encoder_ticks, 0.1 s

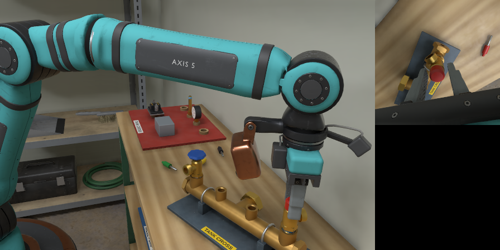R joints 26 25 71 0 84 169, 817 -376 142, 0 0 -100, -27 -96 0, 37. Camera 581 -829 494, 10 92 -39, 99 -11 0
2348,2330,2855,2047,3005,3974,37

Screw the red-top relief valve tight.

2348,2330,2854,2047,3007,3792,37
